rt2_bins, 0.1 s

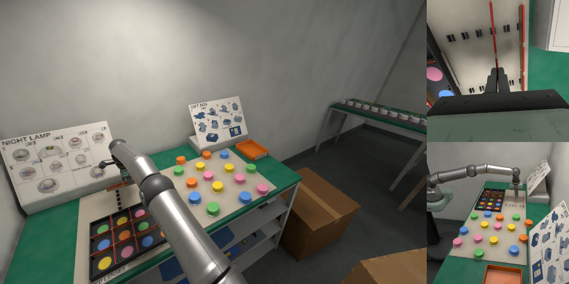R 786 126 78, 11 0 -99, 99 -7 11, 2. Base. Camera 9 103 708, 73 -45 -52, -52 -85 0

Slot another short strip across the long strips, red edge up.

0 120 126 129 130 128 114 255 128 128 128
